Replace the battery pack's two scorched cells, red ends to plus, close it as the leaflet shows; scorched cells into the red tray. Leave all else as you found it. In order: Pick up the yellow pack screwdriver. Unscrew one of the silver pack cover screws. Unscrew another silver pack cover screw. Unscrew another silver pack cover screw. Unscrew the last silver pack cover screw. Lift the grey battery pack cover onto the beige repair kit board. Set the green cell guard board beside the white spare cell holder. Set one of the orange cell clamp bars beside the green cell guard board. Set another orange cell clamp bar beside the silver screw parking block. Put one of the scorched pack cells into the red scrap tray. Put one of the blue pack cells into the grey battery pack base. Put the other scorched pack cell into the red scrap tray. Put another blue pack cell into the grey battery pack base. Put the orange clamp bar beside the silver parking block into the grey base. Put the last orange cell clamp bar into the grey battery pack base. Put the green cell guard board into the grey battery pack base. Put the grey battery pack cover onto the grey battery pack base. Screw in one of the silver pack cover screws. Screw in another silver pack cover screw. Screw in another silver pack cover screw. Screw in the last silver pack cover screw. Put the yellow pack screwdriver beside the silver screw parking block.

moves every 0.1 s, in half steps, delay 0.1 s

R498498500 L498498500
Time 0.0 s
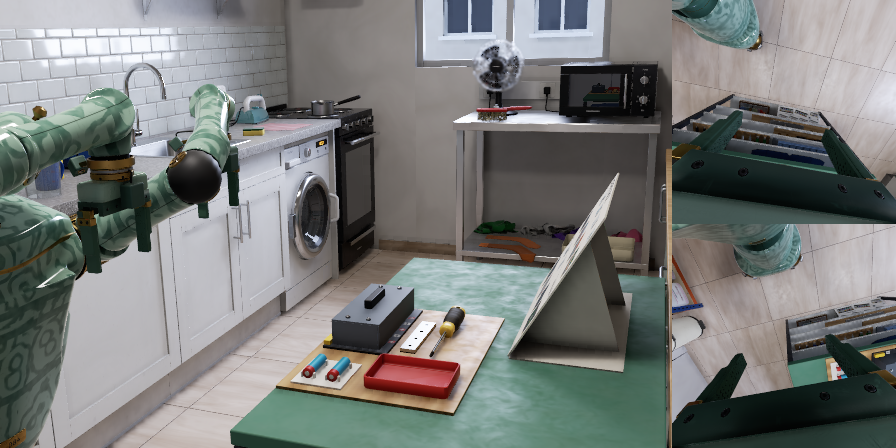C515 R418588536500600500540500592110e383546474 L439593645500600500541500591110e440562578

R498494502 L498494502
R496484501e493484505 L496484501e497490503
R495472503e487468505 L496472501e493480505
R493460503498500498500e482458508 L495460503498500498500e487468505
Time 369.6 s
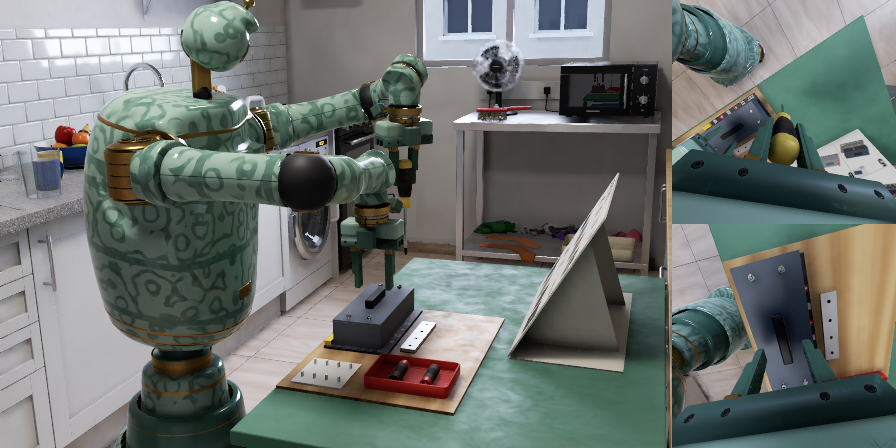C515 R517622598501600501593499463051e489557531 L535583643498600508593499537029e526544709

R464478390500502502500 L480508414498500502500
R462480390 L486514442
R464478390 L492524470
R464478390 L496528489
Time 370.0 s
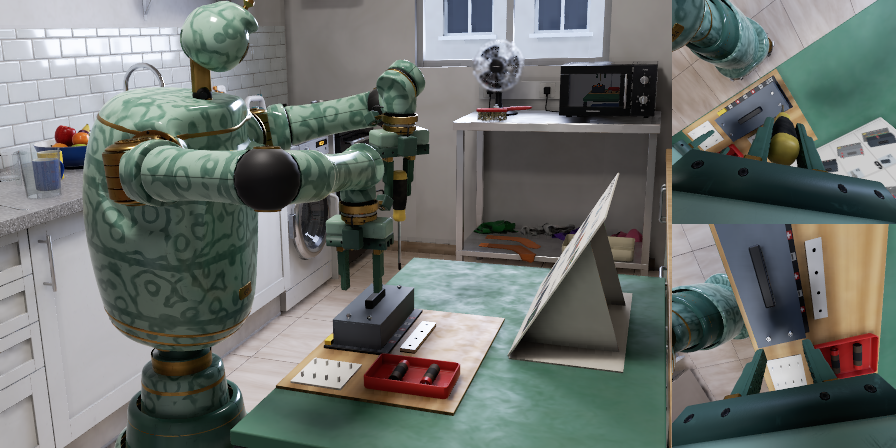C515 R510617576501600501593500462051e475552512 L531585624497600507593500537029e531546692

R462480390 L498518498500500500500
R463480388
R463478388498502502500
R462478390
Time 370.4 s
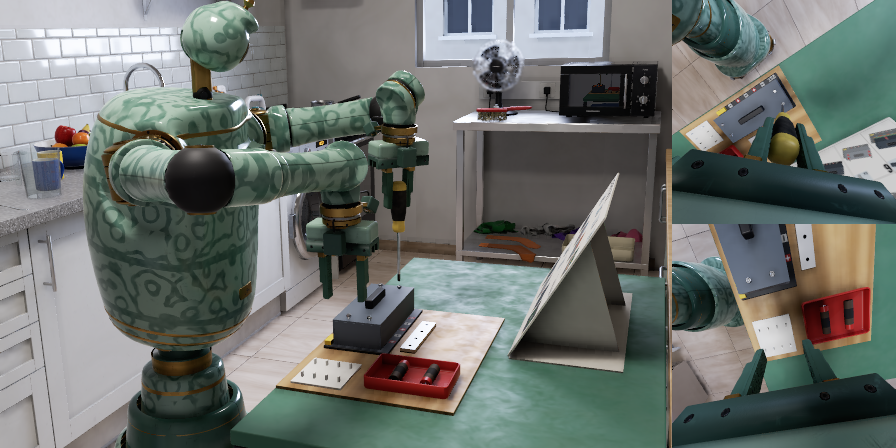C515 R502612551501600502593500462051e454549497 L531589623497600507593500537029e531549691

R464478392
R466480394
R472484414
R479488438
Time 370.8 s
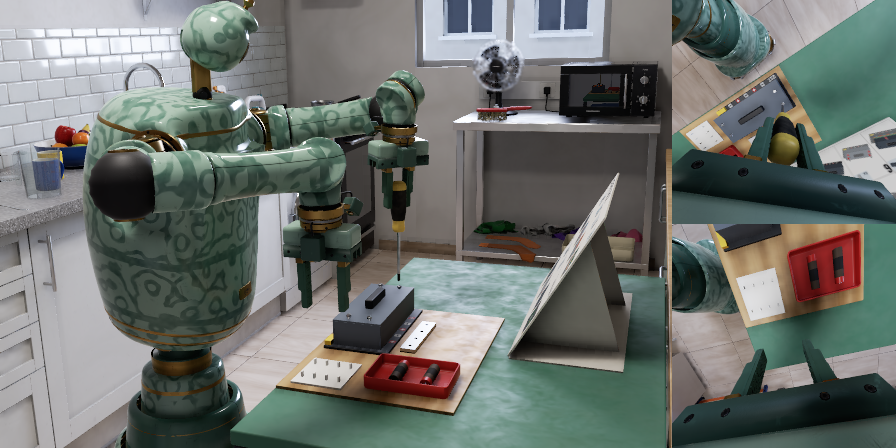C515 R495607528501600501592500462051e432549490 L531589623497600507593500537029e531549691

R489494467
hold
hold
hold
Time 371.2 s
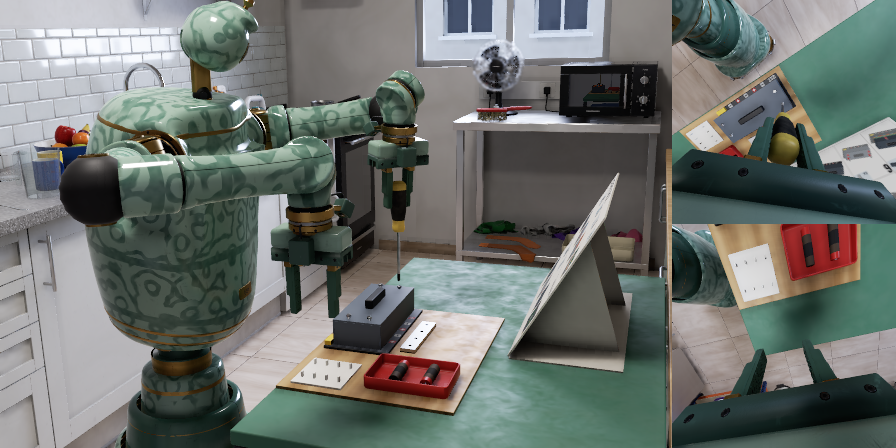C515 R492606519500600501592500462051e426550489 L531589623497600507593500537029e531549691

L500506502
L502516502
L503520503500516500500
L503512503500546500500
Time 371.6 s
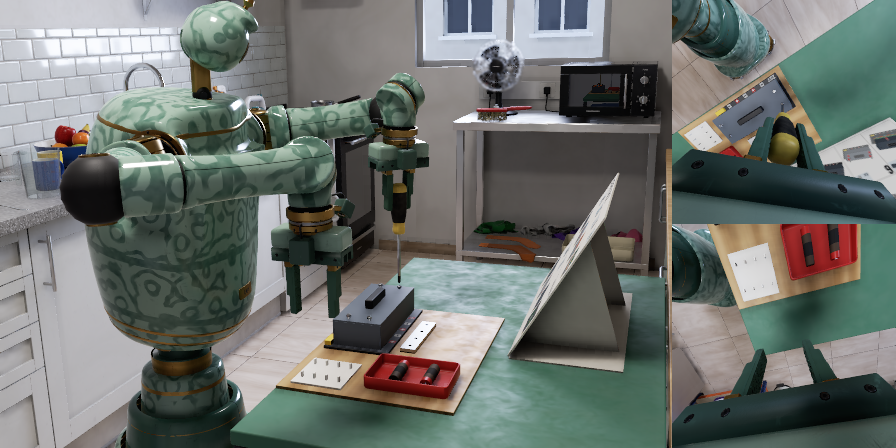C515 R492606519500600501592500461051e426550489 L531591623497600507593500537029e531550691

L503504503500566498500
L504504501500572498500
L506502501500572498500
L504500501498572498500
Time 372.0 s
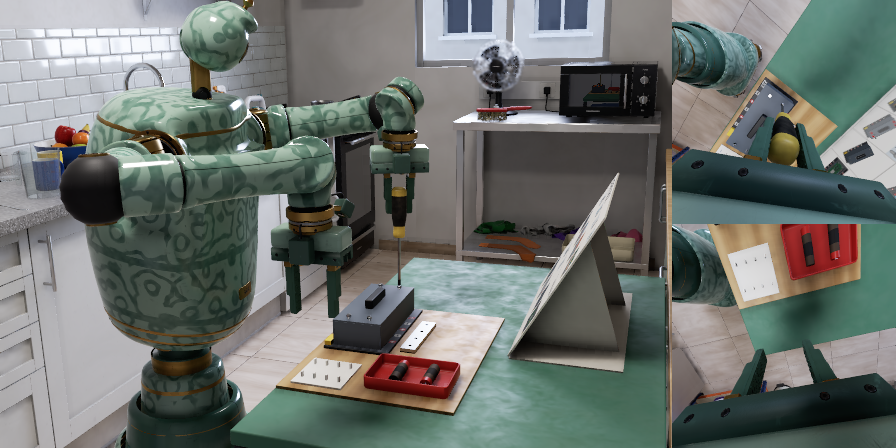C515 R492606519500600501592500461051e426550489 L532592623500600507600500495029e531548692

R500498500 L504500501498572498500
L504502499500572498500
L504500499500572498500
L504502499500572498500
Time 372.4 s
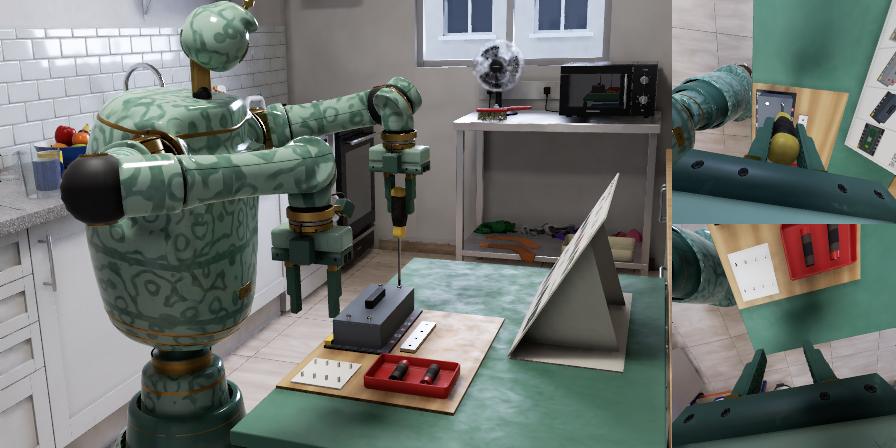C515 R492606519500600501592500461051e426550489 L533592623504600506582500443029e530544693

L502502498498570498500
L502500498498570498500
L503502497500572498500
L501502496500572498500
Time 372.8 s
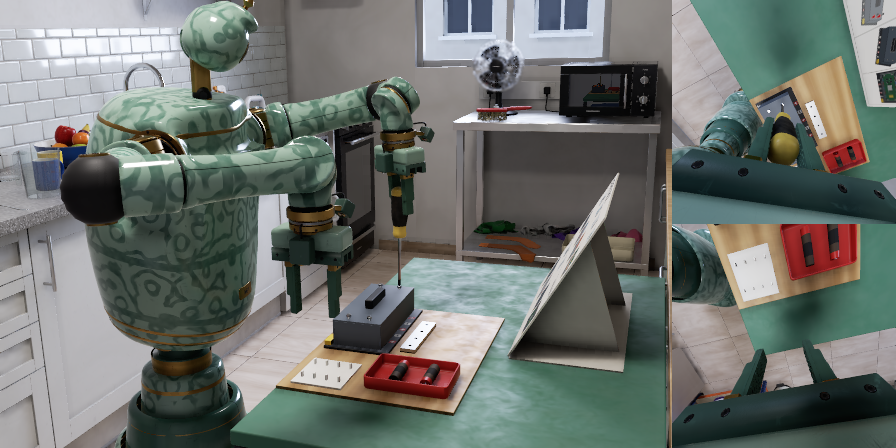C515 R492606519500600501592500461051e426550489 L534592622506600502541499409029e530542694

L501502496500572498500
L500500498500572498500
L500502498498572498500
L498502498500572498500
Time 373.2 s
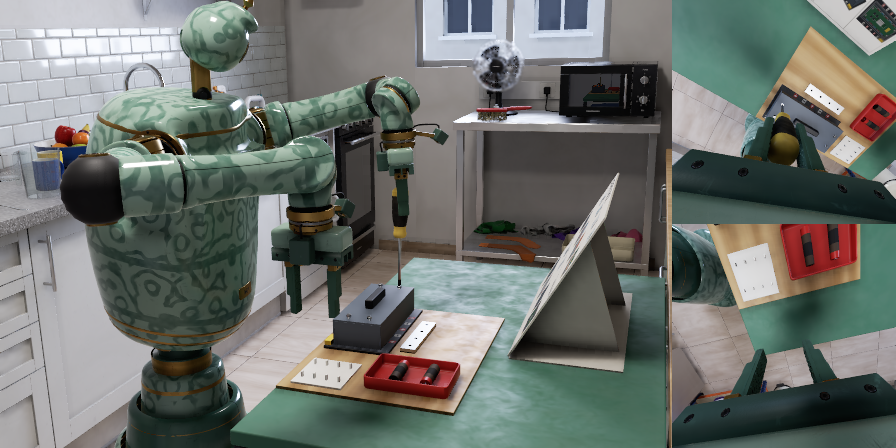C515 R492606519500600501592500461051e426550489 L534592621506600499487500401029e529540695

L498502498500570498500
L498502498500570498500
L497502497500572498500
L496500499500572498500
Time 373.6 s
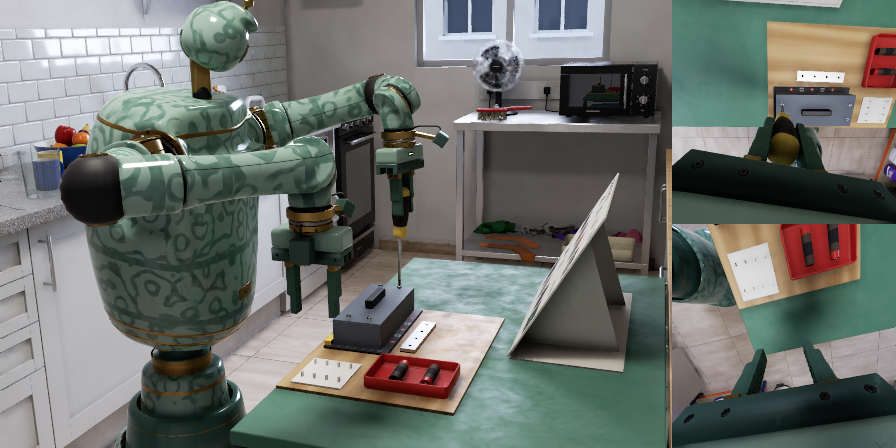C515 R492606519500600501592500461051e426550489 L534593621505600495437499422029e529539697

L496502499500572498500
L496502499500570498500
L496502499500570498500
L496502501500572498500
